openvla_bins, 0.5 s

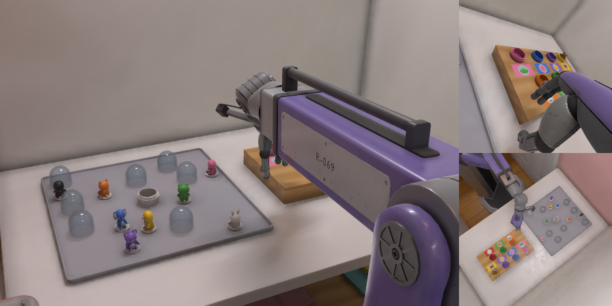R 98 28 1109, 0 90 44, 52 -38 77, 56, tips 15 12 122, 24 83 123, 7 83 123, -9 31 78, -19 32 70. Base. Camera 605, 0 -90 -43

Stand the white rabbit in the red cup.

72 165 73 129 151 140 156 128 128 128 128 128 128 128 128 128 128 128 128 128 128 128 128 128 128
